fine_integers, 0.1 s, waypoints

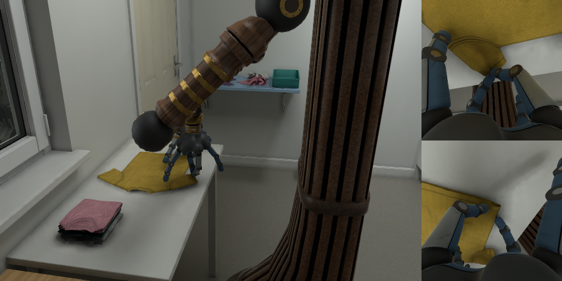R 459 -301 833, 0 0 -100, -87 49 0, 29, tips 0 -25 179, 146 0 157, 0 24 179, -146 0 157. L 388 -97 842, 0 0 -100, 53 -85 0, 0, tips 0 10 176, 116 0 177, -1 -4 172, -115 0 177. Base. Camera 85 1178 1521, 17 -91 -38, -98 -18 -1
45896,-30137,83276,15897,-27075,33,2904,0,-2463,17856,14617,1,15745,29,2402,17884,-14625,2,15715,38841,-9709,84197,-30177,-8686,-68,0,0,1015,17576,11579,0,17703,-86,-426,17232,-11544,0,17717,0,0,0

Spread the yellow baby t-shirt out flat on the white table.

46015,-30432,82837,17656,-26032,47,2901,0,-2569,17857,14553,2,15784,29,2388,17886,-14554,2,15762,38842,-9696,84198,-30174,-8685,56,0,0,-821,16282,11603,0,17714,-25,1805,15497,-11572,0,17726,-29,-54,-3
